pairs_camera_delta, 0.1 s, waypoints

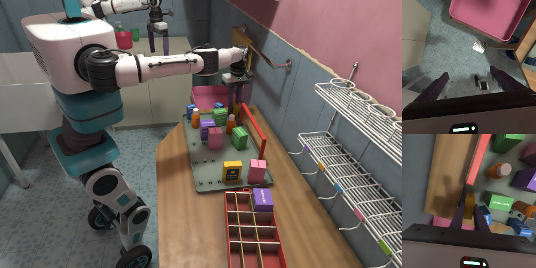R 160 -140 1182, -2 79 61, -94 20 -28, 25. L -229 -441 1319, -2 79 61, 65 48 -60, 128. Base. Camera 687, 2 -79 -61

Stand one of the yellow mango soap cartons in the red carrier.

R: position x=+0 y=-7 z=-5 rotation rx=+0.1 ry=+0.1 rz=+0.2 grip=-5 | L: position x=+1 y=+1 z=+0 | base forward=+0 left=+0 turn_left=+0.0
